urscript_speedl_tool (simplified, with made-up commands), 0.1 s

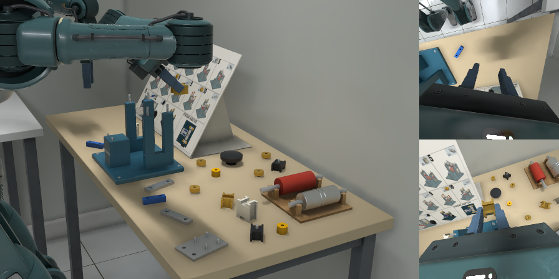R -78 359 1320, 64 71 28, 40 0 -91, 25. L -341 419 1568, -1 100 -1, -7 0 100, 44. Base. Camera 576, 0 35 94, 100 -1 0

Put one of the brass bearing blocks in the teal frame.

right: speedl(in_tool([-0.081, -0.206, -0.059, 0.11, 0.00, -0.09]), a=5)
right: rq_move(216)
left: speedl(in_tool([0.000, 0.000, 0.000, 0.00, 0.00, 0.00]), a=5)
left: rq_move(154)
set_base([0.000, 0.000, 0.00])
